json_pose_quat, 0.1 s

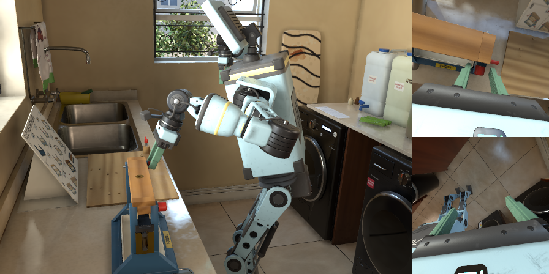R 248 -376 294, 0 0 -100, 0 -100 0, 110. L 258 615 206, 37 19 -91, 46 -89 1, 41. Base. Camera -174 1678 666, 23 -92 -31, -97 -25 3
{"right": {"position": [0.248, -0.376, 0.294], "rotation": [0.000, 1.000, -0.001, -0.002], "gripper": 0.110}, "left": {"position": [0.258, 0.615, 0.206], "rotation": [0.046, -0.948, -0.234, -0.209], "gripper": 0.041}, "base": [0.000, 0.000, 0.000]}

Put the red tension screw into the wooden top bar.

{"right": {"position": [0.248, -0.376, 0.293], "rotation": [0.000, 1.000, -0.001, -0.003]}, "left": {"position": [0.258, 0.616, 0.206], "rotation": [0.046, -0.948, -0.234, -0.210]}}
